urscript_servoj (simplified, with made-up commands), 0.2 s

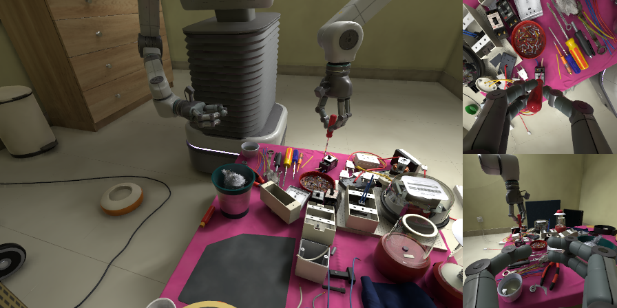R joints 16 21 -35 105 108 -43 -12, 439 89 445, 17 98 0, 98 -17 0, 21, tips 0 -20 129, 12 18 130, -12 19 130. L joints 48 96 -80 139 34 -51 119, 380 413 427, 3 6 -100, -61 -79 -7, 4, tips 0 11 145, 12 -11 145, -12 -11 146. Torso joints 11. Camera 1080 348 750, -79 -29 -55, -32 95 -4
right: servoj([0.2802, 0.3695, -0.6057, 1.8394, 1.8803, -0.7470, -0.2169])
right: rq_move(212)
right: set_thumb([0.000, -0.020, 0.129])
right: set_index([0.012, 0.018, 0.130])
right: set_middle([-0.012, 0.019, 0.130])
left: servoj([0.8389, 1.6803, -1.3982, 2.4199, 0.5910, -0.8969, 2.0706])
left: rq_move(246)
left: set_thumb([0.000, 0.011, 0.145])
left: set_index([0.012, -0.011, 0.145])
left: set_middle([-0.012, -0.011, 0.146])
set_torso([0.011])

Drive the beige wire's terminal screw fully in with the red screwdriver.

right: rq_move(211)
left: servoj([0.8377, 1.6779, -1.3984, 2.4162, 0.5892, -0.8960, 2.0712])
left: rq_move(255)
left: set_thumb([0.000, -0.007, 0.136])
left: set_index([0.012, 0.003, 0.139])
left: set_middle([-0.012, 0.004, 0.139])
